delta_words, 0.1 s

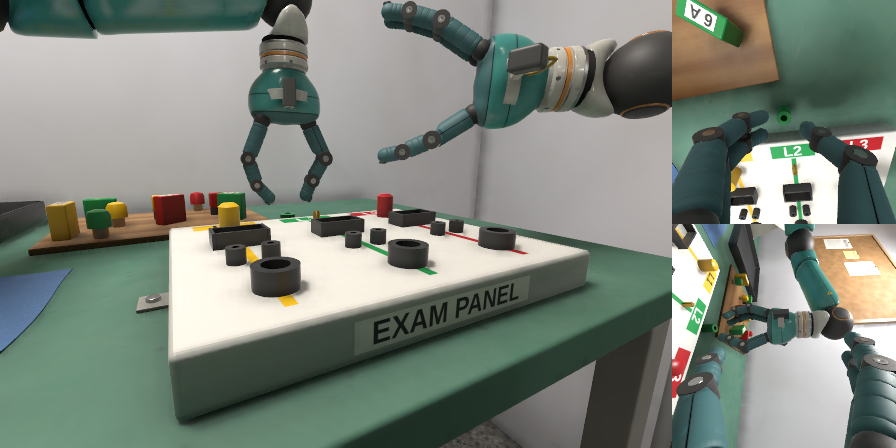R 65 -79 380, -96 -1 27, 1 -100 -1, 126, tips 0 -75 146, 12 74 147, -12 74 147. L -66 41 424, -1 100 0, 95 1 30, 34, tips 0 26 146, 12 -25 147, -12 -25 147. Base. Head 14 12. Camera 102, 0 20 98, 100 0 0

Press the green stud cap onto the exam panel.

R right 0t500500500i500500500m500500500 L right 1 down 11 open 1t500500500i500500500m500500500 B500500500 E499500
